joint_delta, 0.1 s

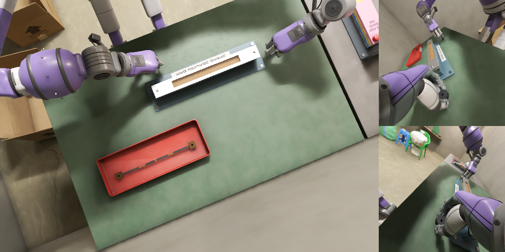R joints 111 47 -98 131 77 -46 -1, 351 -17 17, -1 0 -100, 9 100 0, 21, tips 15 29 124, 24 65 125, 7 65 126, -10 40 62. L joints 130 76 -118 83 134 -70 -93, 446 389 17, 0 0 -100, -9 100 0, 21, tips 16 -29 124, 23 -65 125, 6 -65 125, -10 -40 61. Torso joints 382. Base. Camera 649 -2 933, -8 4 -100, 38 92 1

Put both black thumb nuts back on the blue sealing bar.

R500500500500500500500485t501512496i499495499m500492497r500501497 L500500500500500500500485t501488497i499507498m500507498r500500498 B500500500
